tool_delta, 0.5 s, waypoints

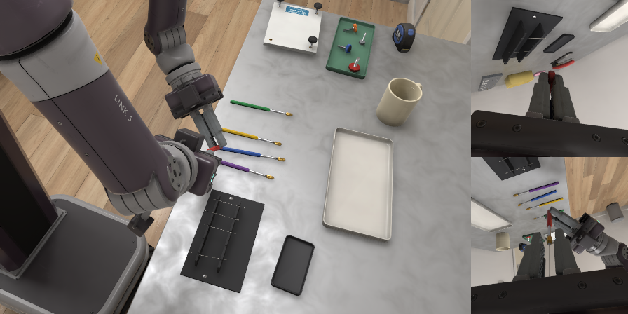R -17 528 380, 23 71 67, -93 -5 37, 18. L 13 624 482, 48 52 -71, 85 -48 22, 8. Camera 762, 6 81 59, 100 -8 0

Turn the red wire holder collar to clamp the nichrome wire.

R499500506500500500482 L500500500500500500492
